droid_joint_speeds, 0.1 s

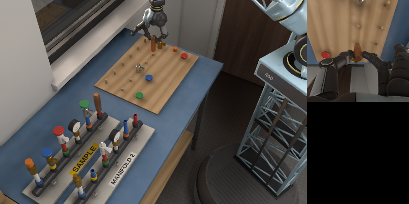R joints 61 54 -22 95 34 35 -38, 222 -702 126, 2 -4 -100, 43 -90 5, 21, tips 0 -23 175, 30 108 170, 0 21 177, -30 107 171. Torso joints 709. Base. Camera 1024 362 1154, -40 -52 -75, -81 59 2

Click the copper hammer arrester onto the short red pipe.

[-0.04, -0.08, -0.03, 0.04, -0.03, 0.04, 0.03, 0.96, 0.000, 0.000, 0.000, 0.000, -0.026, 0.016, 0.000, 0.000, 0.000, 0.000, 0.000, 0.000, 0.001, 0.000, 0.000, 0.00]
